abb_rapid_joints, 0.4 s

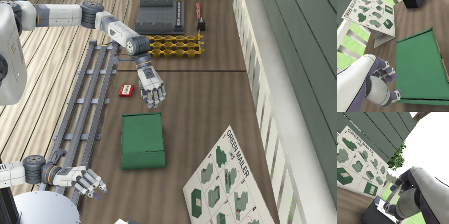R joints -46 40 7 130 113 50 -79, 392 -437 144, 70 -40 -59, 54 -26 80, 17, tips 15 24 124, 15 69 125, 6 43 74, -10 40 66, -22 39 60. L joints 75 29 -85 89 84 -51 -11, 572 7 150, 0 0 -100, -38 92 0, 25, tips 15 -27 125, 21 -67 126, 4 -67 125, -13 -68 121, -28 -70 109. Torso joints 688. Base. Camera 513 -1394 1135, 8 80 -59, 99 -11 -1
T_ROB_R: MoveAbsJ [-46.3,40.4,6.6,130.3,113.5,50.0,-78.9], vmax, fine, tool0;
T_ROB_R: g_MoveTo 16.9;
T_ROB_R: Set_thumb [14.8,24.3,124.3];
T_ROB_R: Set_index [15.3,68.9,125.4];
T_ROB_R: Set_middle [6.2,43.5,74.0];
T_ROB_R: Set_ring [-9.9,40.0,65.9];
T_ROB_R: Set_little [-21.6,39.0,59.7];
T_ROB_L: MoveAbsJ [75.1,29.2,-84.6,88.8,83.8,-51.4,-10.8], vmax, fine, tool0;
T_ROB_L: g_MoveTo 24.9;
T_ROB_L: Set_thumb [14.8,-26.7,124.5];
T_ROB_L: Set_index [21.0,-66.7,125.6];
T_ROB_L: Set_middle [4.4,-66.6,125.1];
T_ROB_L: Set_ring [-12.5,-67.6,121.2];
T_ROB_L: Set_little [-27.5,-69.7,109.0];
Set_torso [688.1];
Set_base [0.0,0.0,0.0];

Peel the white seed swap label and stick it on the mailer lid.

T_ROB_R: MoveAbsJ [-40.3,30.1,2.5,122.6,100.5,59.1,-74.3], vmax, fine, tool0;
T_ROB_R: Set_thumb [14.9,24.4,124.3];
T_ROB_R: Set_index [14.6,69.1,125.2];
T_ROB_R: Set_middle [6.1,43.6,73.5];
T_ROB_R: Set_ring [-10.0,40.5,65.9];
T_ROB_R: Set_little [-21.4,39.2,59.1];
T_ROB_L: MoveAbsJ [75.1,29.2,-84.6,88.7,83.8,-51.4,-10.9], vmax, fine, tool0;
T_ROB_L: g_MoveTo 24.7;
T_ROB_L: Set_thumb [14.7,-26.5,124.4];
T_ROB_L: Set_index [21.0,-66.9,125.6];
T_ROB_L: Set_middle [4.4,-66.5,125.1];
T_ROB_L: Set_ring [-12.5,-67.5,121.3];
T_ROB_L: Set_little [-27.6,-68.9,109.0];
